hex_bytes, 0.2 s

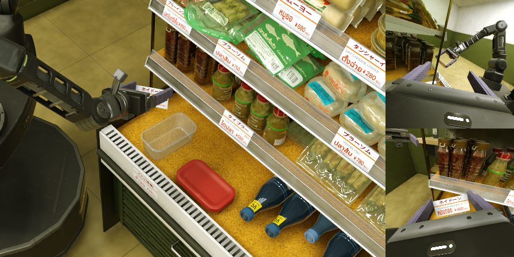R -24 1151 1106, 49 44 76, 87 -26 -41, 99. L -88 1057 1391, 8 11 -99, -100 -5 -9, 110. Camera 1392, 6 76 65, 100 -8 0

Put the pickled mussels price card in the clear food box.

7197C27D18CF7C268C212800800800800800800000
